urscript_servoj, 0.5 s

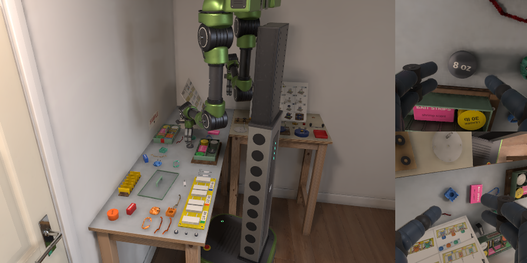R joints 56 -6 126 -6 -101 -163, 253 -473 251, -9 33 -94, -24 91 35, 48, tips 0 -33 145, 12 32 146, -12 32 147. L joints -39 -6 92 28 -55 134, 359 -58 58, 0 0 -100, 26 -97 0, 58, tips 0 38 145, 12 -37 146, -12 -37 146. Torso joints 832. Base. Camera -421 1431 893, 40 -81 -42, -90 -43 -1
servoj([0.9834, -0.1020, 2.1963, -0.1085, -1.7632, -2.8530]) # right
rq_move(158) # right
set_thumb([0.000, -0.033, 0.145]) # right
set_index([0.012, 0.032, 0.146]) # right
set_middle([-0.012, 0.032, 0.147]) # right
servoj([-0.6794, -0.1133, 1.6038, 0.4816, -0.9513, 2.3411]) # left
rq_move(138) # left
set_thumb([0.000, 0.038, 0.145]) # left
set_index([0.012, -0.037, 0.146]) # left
set_middle([-0.012, -0.037, 0.146]) # left
set_torso([0.832])
set_base([0.000, 0.000, 0.0000])

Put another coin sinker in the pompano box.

rq_move(157) # right
servoj([-0.6794, -0.0854, 1.4514, 0.5341, -0.8420, 2.2636]) # left
rq_move(137) # left
set_base([0.000, 0.000, -0.0001])
